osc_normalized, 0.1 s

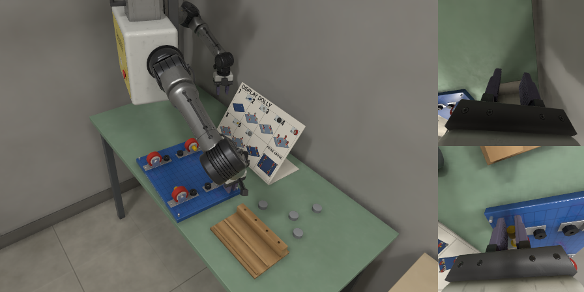R 229 -371 62, -3 13 -99, -98 -21 0, 16. L 420 210 149, 0 0 -100, 98 -17 0, 36. Base. Camera -208 -1216 1052, 31 71 -63, 93 -36 6

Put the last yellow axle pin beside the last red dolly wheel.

[-0.002, 0.007, 0.000, 0.000, 0.000, 0.000, 0.83, 0.000, 0.000, 0.000, 0.000, 0.000, 0.000, 0.23, 0.000, 0.000, 0.000]
